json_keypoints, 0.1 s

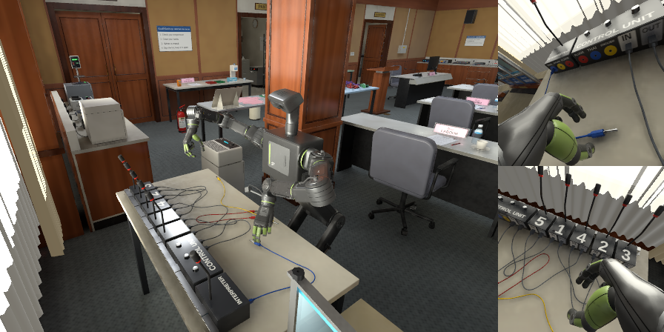R 383 -341 1078, -34 36 -87, 93 0 -37, 44, tips 15 17 124, 24 76 125, 7 77 125, -10 41 66, -21 39 60. L 365 201 855, 1 -3 -100, -80 -59 1, 44, tips 15 -17 125, 23 -76 126, 7 -76 125, -10 -40 65, -21 -39 59. Base. Camera 983 1023 1642, -52 -75 -40, -82 57 0
{"right": {"points": [423.9, -384.8, 1182.2, 353.0, -341.3, 1089.9, 412.8, -341.5, 1066.3], "thumb": [15.0, 17.2, 124.2], "index": [23.5, 76.4, 125.5], "middle": [6.5, 76.7, 125.2], "ring": [-9.5, 40.6, 65.9], "little": [-21.3, 39.3, 59.5]}, "left": {"points": [363.7, 204.3, 975.2, 339.6, 181.8, 855.5, 390.9, 219.8, 855.1], "thumb": [14.9, -17.4, 124.8], "index": [23.4, -76.3, 125.7], "middle": [6.5, -76.2, 124.8], "ring": [-10.3, -39.7, 65.4], "little": [-21.2, -39.0, 59.3]}, "base": [0.0, 0.0, 0.000]}

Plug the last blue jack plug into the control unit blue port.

{"right": {"points": [423.9, -384.5, 1182.4, 352.9, -341.0, 1090.1, 413.1, -341.3, 1066.3], "thumb": [15.0, 16.6, 123.9], "middle": [6.1, 77.2, 125.1], "ring": [-9.5, 40.6, 66.1], "little": [-21.1, 39.3, 59.5]}, "left": {"points": [361.6, 205.2, 969.3, 337.9, 183.1, 849.4, 389.6, 220.8, 849.4], "thumb": [14.7, -17.5, 124.8], "index": [23.3, -76.2, 125.8], "ring": [-10.4, -39.7, 65.5], "little": [-20.7, -39.0, 59.4]}}
